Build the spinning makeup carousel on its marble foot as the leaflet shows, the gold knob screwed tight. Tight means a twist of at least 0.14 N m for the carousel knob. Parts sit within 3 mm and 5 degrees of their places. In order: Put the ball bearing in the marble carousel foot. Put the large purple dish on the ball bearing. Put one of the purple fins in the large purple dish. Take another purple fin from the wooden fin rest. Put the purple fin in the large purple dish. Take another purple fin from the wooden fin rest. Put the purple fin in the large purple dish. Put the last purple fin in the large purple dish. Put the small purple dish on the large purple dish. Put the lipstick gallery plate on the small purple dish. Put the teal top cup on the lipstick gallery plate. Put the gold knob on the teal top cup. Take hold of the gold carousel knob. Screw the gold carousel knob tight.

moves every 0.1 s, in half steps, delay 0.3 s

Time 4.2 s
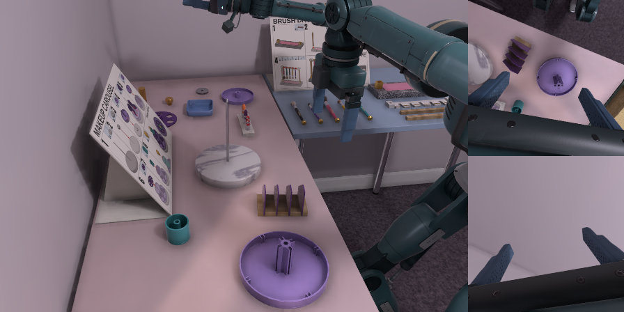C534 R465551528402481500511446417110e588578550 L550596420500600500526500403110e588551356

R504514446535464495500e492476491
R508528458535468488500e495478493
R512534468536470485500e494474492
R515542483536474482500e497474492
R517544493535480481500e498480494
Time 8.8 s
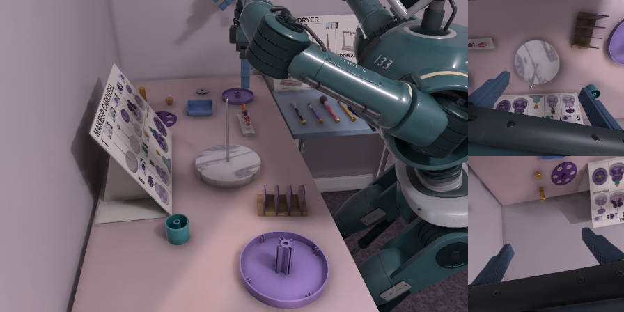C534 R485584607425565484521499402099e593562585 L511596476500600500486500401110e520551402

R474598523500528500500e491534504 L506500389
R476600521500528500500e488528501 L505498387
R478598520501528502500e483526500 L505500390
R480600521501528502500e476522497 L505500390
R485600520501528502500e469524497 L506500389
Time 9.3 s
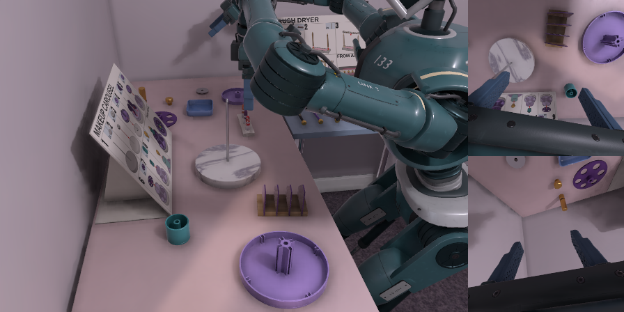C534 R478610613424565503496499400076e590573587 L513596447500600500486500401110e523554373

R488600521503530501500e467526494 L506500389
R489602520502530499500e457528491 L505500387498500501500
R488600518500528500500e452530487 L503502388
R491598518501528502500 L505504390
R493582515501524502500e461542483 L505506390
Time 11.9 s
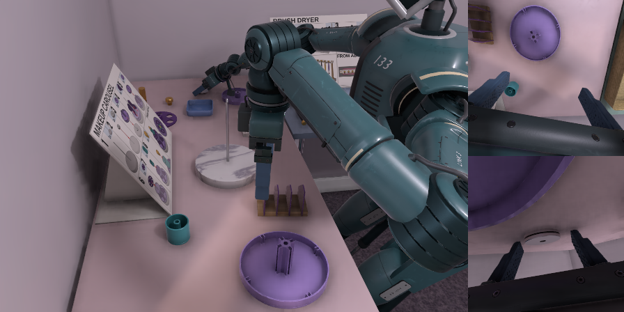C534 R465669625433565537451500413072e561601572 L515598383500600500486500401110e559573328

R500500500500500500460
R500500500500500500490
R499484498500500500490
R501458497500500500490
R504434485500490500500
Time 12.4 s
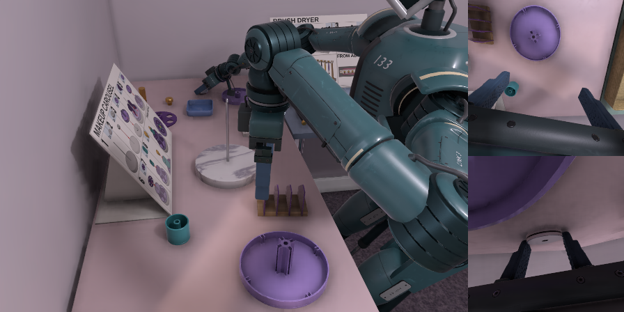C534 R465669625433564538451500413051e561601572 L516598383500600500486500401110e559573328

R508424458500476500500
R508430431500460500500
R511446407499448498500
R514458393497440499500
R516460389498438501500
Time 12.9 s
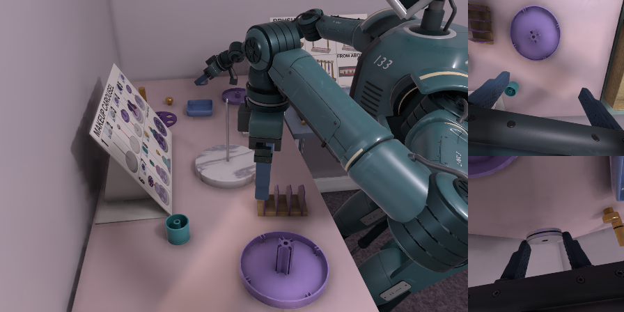C534 R466653617428564526466500406051e571588581 L516598383500600500486500401110e559573328

R516460389498436501500
R517458387498436501500
R519458390498438501500
R522458390499436498500
R521460393499436498500
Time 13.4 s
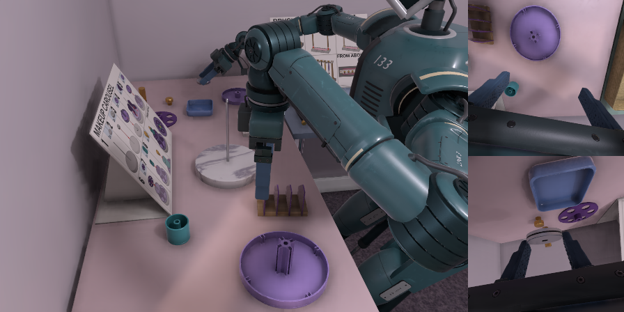C534 R471642587425564483522500403051e584588586 L515598383500600500486500401110e559573328

R522460390498436501500e477492494
R524460394498438501500
R526456393497436499500
R528458396497438499500
R526460397497438499500
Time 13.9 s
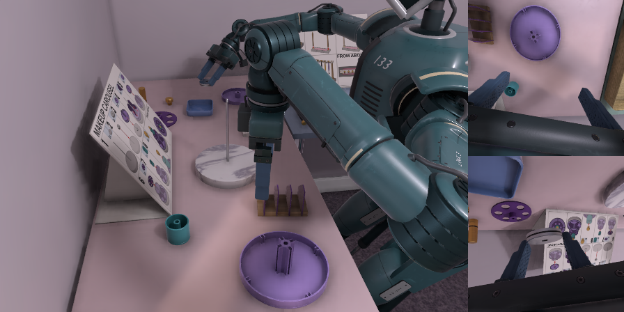C534 R477631558447565445573501431051e580587585 L515598383500600500486500401110e559573328

R526460400500438500500
R527458399500438500500
R528458403499440498500
R529458405499440498500e431482455
R529460405499438498500e429482447
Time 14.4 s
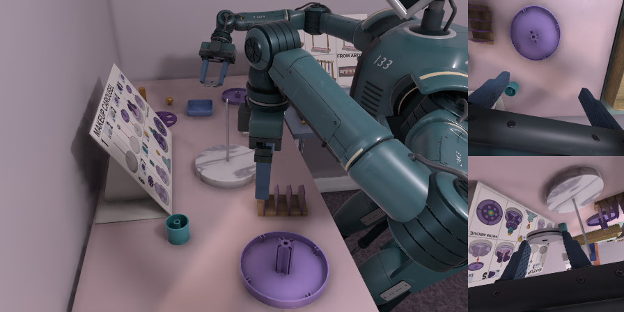C534 R485620530487565425599500483051e567586579 L515598383500600500486500401110e559573328

R527460409500440500500e432484440
R524464418498446501500e439482440
R521470435499456498500
R514480457499470498500
R504490481
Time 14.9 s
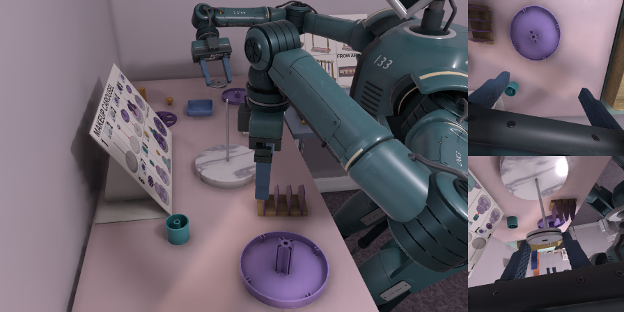C534 R493609505529565430592500539051e548581564 L515598382500600500486500401110e559573328

hold
hold
hold
R509504474
R517506447498500501500
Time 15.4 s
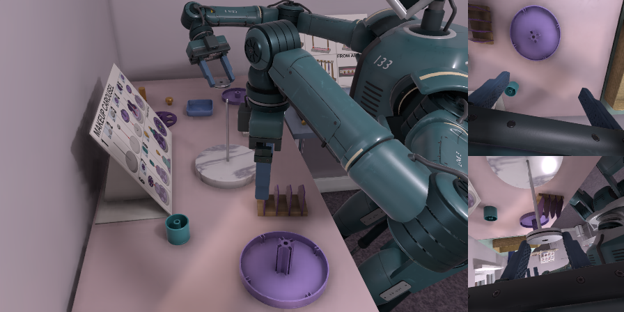C534 R494606499539564434586500551051e544580558 L515598383500600500486500401110e559573328

R520508440
R515510448498500501500
R510506469
hold
R500500500
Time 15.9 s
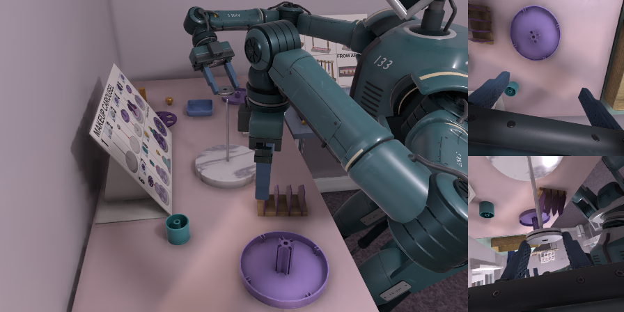C534 R498608488538564433586501551051e543582558 L515598382500600500486500401110e559573328

hold
hold
R500506500
R500514500
R500518500
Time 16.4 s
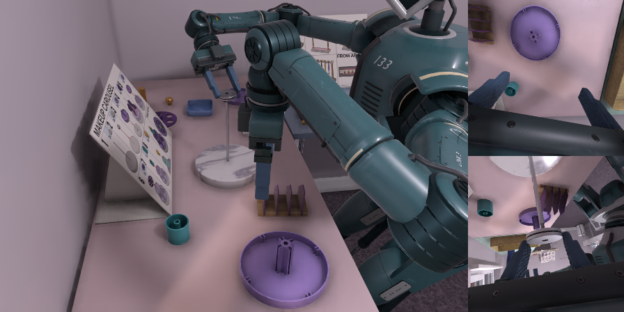C534 R498609487538564433586501551051e543582558 L515598383500600500486500401110e559573328

R498518501
R498516501
R500514500
R500510500
hold
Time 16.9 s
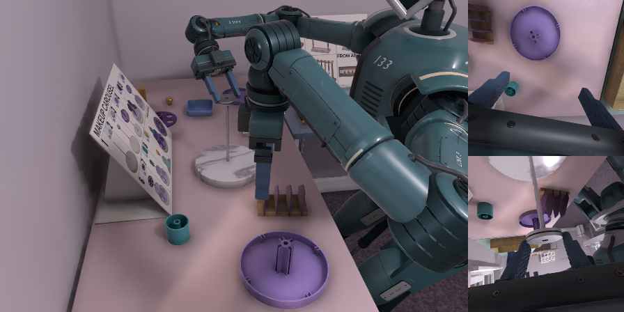C534 R498613487538564433586501551051e543584558 L515598383500600500486500401110e559573328

hold
hold
R502526499
R502556499
R501576502
R499584503e501530497
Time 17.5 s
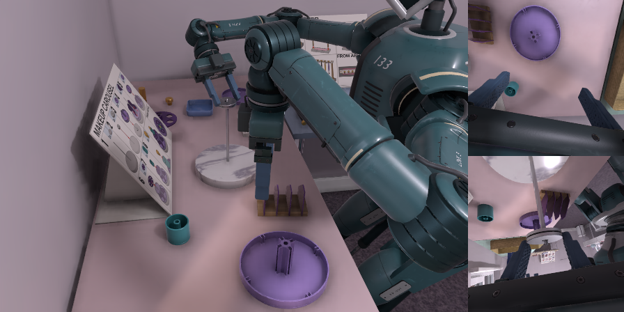C534 R498615487538564433586501551051e543586558 L516598382500600500486500401110e559573328

R500586500
R500586500
R500586500
R501586502
R501582502
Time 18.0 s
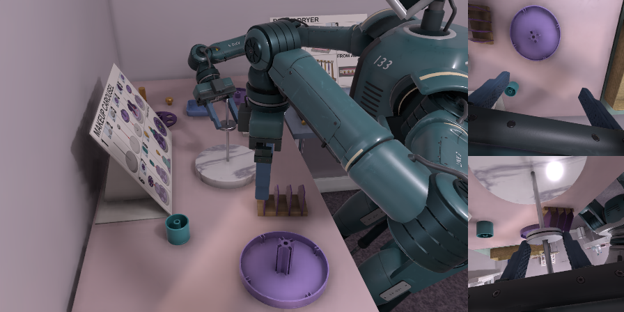C534 R498637487538564433586501550051e544595556 L516598382500600500486500401110e559573328

R500570500
R500552500
R500532500
R500516500
R500504500
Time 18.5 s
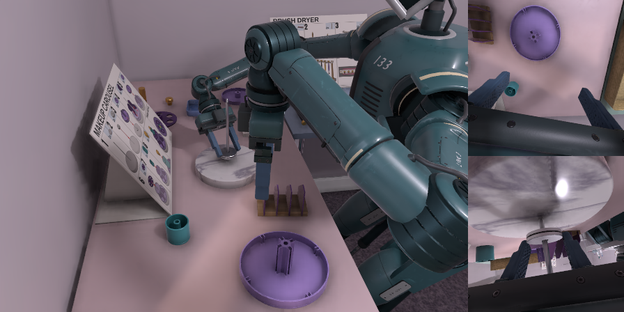C534 R498659487538564433587501550051e543605552 L515598383500600500486500401110e559573328

hold
hold
R500504500502498499515 L508526504500490486500
L517556508498478470500
L525578512498470458500e486508505
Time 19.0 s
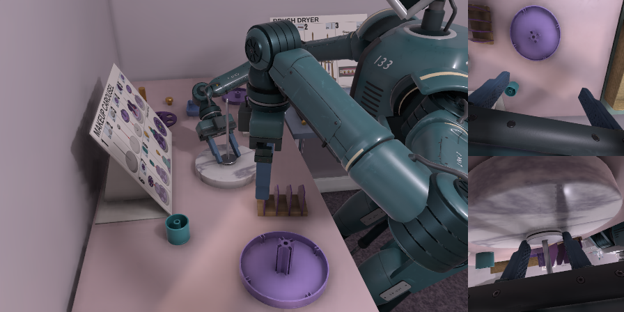C534 R498662487538564433586502550051e543606552 L516598383500600500486500401110e559573328

R499496503 L531590517499464450500
R491480518 L532594519504460446500
R478462539 L532596519510460444500
R472448555501502502500 L532594522514462447500
R474446569504502502500 L529588524516464453500
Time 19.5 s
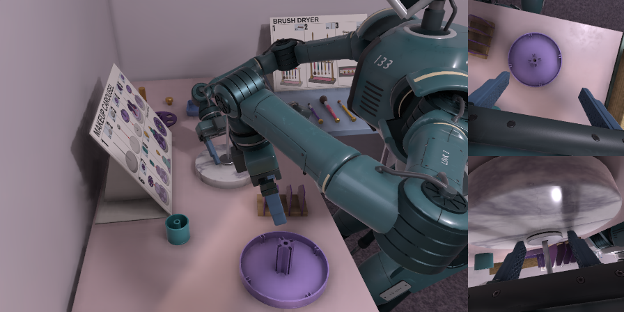C534 R497660488539564434586501551066e543605552 L523619386539592506516500401110e554577330

R488458586512500506500 L522572521516468460500
R503472600520498511500e526454548 L515556514514474471500
R513482607525500515500 L508530509507486485500
R513484607526500514500 L502508503502496496500
R514484609526500514500 L500500500
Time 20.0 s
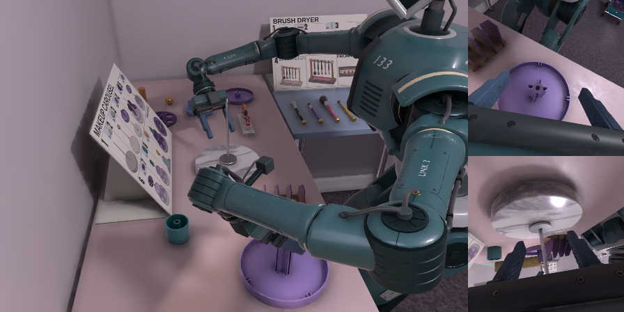C534 R493649509535572439586501551066e546596559 L530641392567566534546500411110e552586330

R513482610526500514500
R514482609526500514500
R513484610526498514500
R511484609526498514500
R513482607527500515500
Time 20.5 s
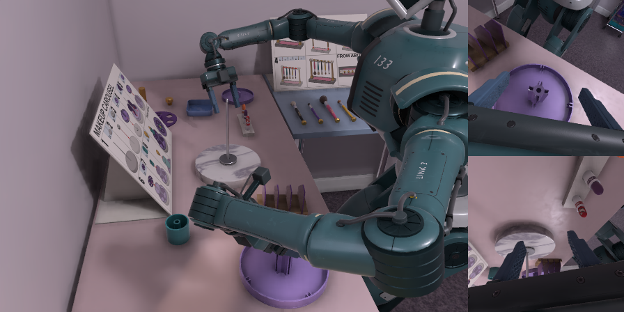C534 R497644539523588459586501550066e558587573 L530642392568564536548500412110e553586330

R514480609527500515500
R513480610526500514500e542480522
R513482610526500514500e541482521
R512482606525500515500e541484518
R511482590521500512500 Le500500500
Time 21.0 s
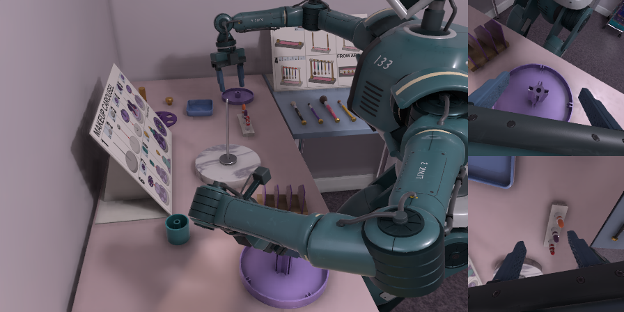C534 R500639570510598483586500551066e570582580 L530642392567564536548500412110e553586330

R508486568516500509500
R504492538511500505500
R502500513
hold
hold
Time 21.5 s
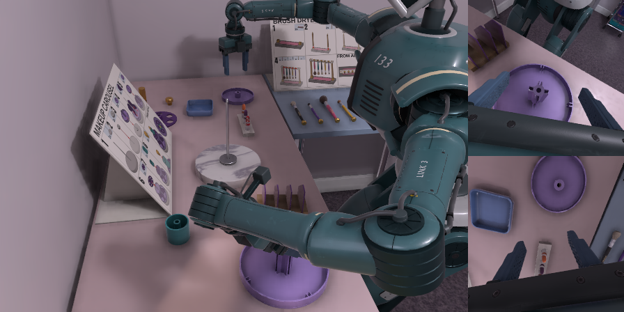C534 R503635591500600500586500550066e578578584 L530642392567564536548500412110e552586330

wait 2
L495520506500500500460
L492542510500500500460
L505556514500500500460
L516560513500500500464
L518554509
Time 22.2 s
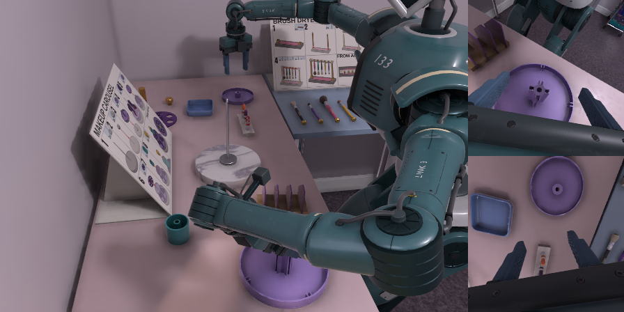C534 R503635591500600500586500550066e577579584 L529645393567564536548500412105e550587332

L512540506e493506505
L504522502
L500506500
hold
hold
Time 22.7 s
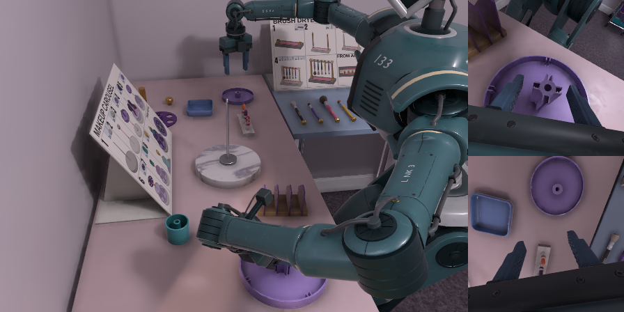C534 R503636591500600500586500550066e577579584 L533659395568564536547499412064e548590333

L500500500500500500460
L500500500500500500460
L500500500500500500460
L500500500500500500460
L500500500500500500460
L500500500500500500462
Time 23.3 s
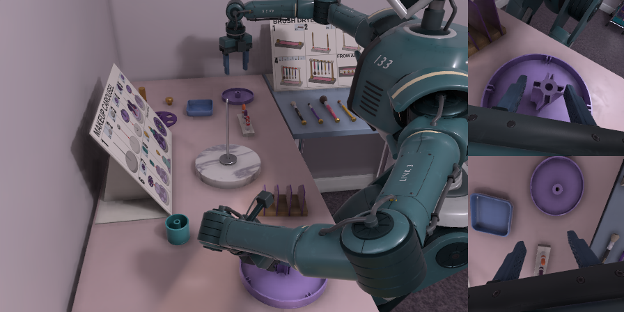C534 R503635591500600500586500550066e577579584 L533659395568564536547500412050e548590333

L500494500
L498470501
L498442504
L494420516500496500500
L487408531502492499500
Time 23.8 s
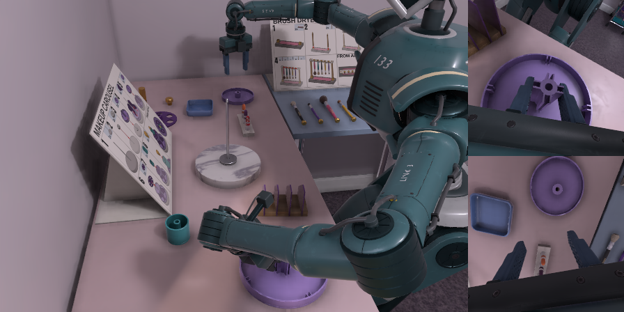C534 R503635591500600500586500550066e577579584 L533658395568564536547499412038e549590333

L480410545502488499500
L475416559500486500500e477476513
Re500506500 L472422568500484500500e469474519
L469424572502484499500e469478522
L468426573502482499500e468478524
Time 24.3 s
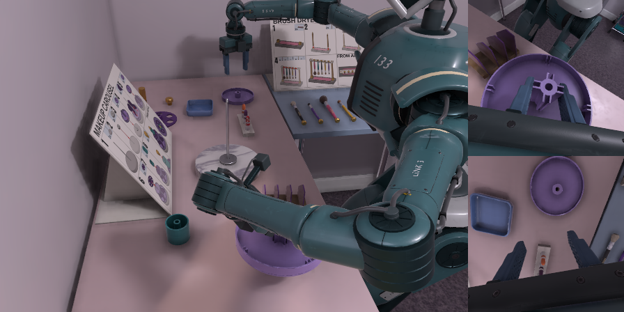C534 R503635591500600500586500550066e577579584 L529635403565564541554500416038e548584333

L467428576501482502500
L469432579501480502500
L469436582500480500500
L467440583502480499500
L467446586502478499500e465470544
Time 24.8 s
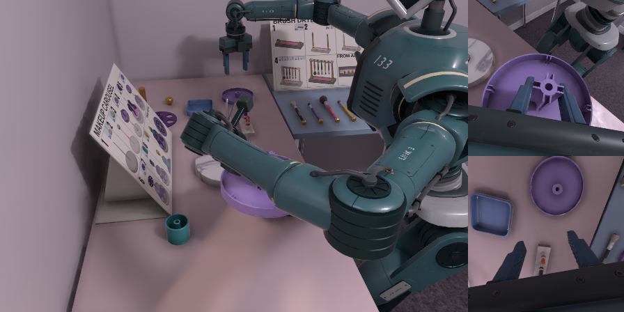C534 R503635591500600500586500550066e577579584 L520615424557565551566500425038e539577340

L466452589500476500500
L467456593501476502500
L466464596501476502500
L467472598500476500500
L467480600500476500500e471472564
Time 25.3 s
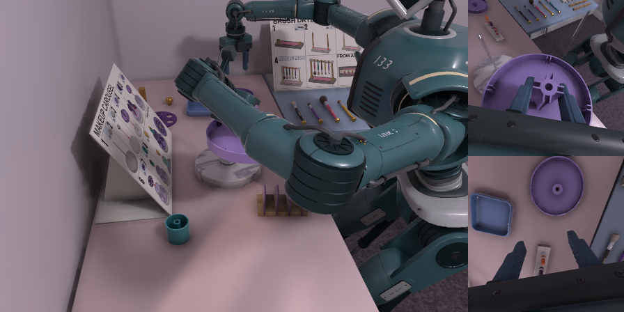C534 R503635591500600500586500550066e577580584 L511600448546564561581499441038e528570354

L467488600501474502500e475472566
L468496602501474502500e477478569
L469504599501474502500e480484570
L475510583501478502500e484488562
L481510561500484500500e491488547
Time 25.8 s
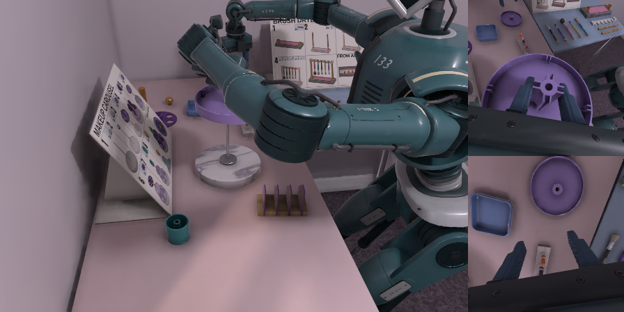C534 R503635591500600500586500550066e577580584 L502594475530564570592500461038e520563372

L488506532500490500500e495494525
hold
hold
L499500498
L500502500
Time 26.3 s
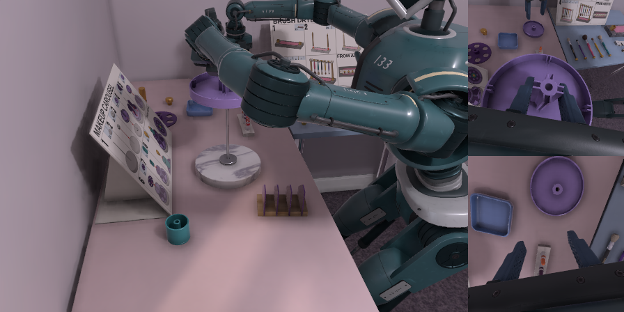C534 R503635591500600500586500550066e577579584 L497596493519564574597500475038e518561383

L503510501
L506518498
L505520497
L503520498
L502520499
